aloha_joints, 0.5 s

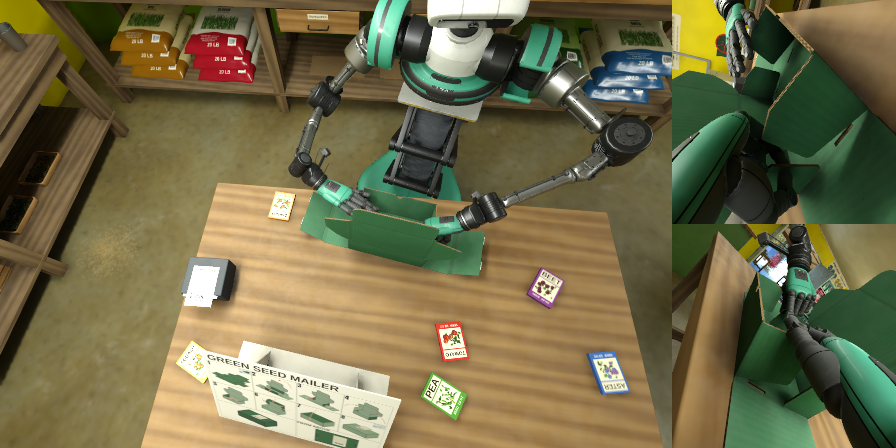R joints 32 35 -14 94 96 -72 -76, 535 -146 813, 24 43 -87, 6 89 46, 27, tips 56 105 73, 27 141 101, 4 153 102, -17 145 97, -40 123 85. L joints 104 56 -111 107 91 -18 -49, 567 106 821, 54 -6 -84, -6 99 -11, 0, tips 17 -36 107, 19 -50 107, 6 -45 62, -10 -43 56, -22 -42 51. Torso joints 182. Base. Camera 975 15 1778, -36 -18 -91, -37 93 -4
[1.810, 0.979, -1.938, 1.872, 1.587, -0.322, -0.854, 0.00, 0.017, -0.036, 0.107, 0.019, -0.050, 0.107, 0.006, -0.045, 0.062, -0.010, -0.043, 0.056, -0.022, -0.042, 0.051, 0.555, 0.615, -0.238, 1.635, 1.679, -1.257, -1.320, 0.29, 0.056, 0.105, 0.073, 0.027, 0.141, 0.101, 0.004, 0.153, 0.102, -0.017, 0.145, 0.097, -0.040, 0.123, 0.085, 0.182, 0.000, 0.000, 0.000]

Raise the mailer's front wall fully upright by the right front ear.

[1.804, 0.973, -1.935, 1.863, 1.602, -0.322, -0.868, 0.00, 0.020, -0.045, 0.103, 0.022, -0.040, 0.099, 0.006, -0.045, 0.063, -0.010, -0.044, 0.056, -0.021, -0.041, 0.052, 0.785, 0.505, -0.374, 1.268, 1.712, -1.449, -1.225, 0.30, 0.056, 0.103, 0.075, 0.027, 0.143, 0.097, 0.004, 0.153, 0.102, -0.017, 0.145, 0.097, -0.040, 0.123, 0.085, 0.181, 0.000, 0.000, 0.000]
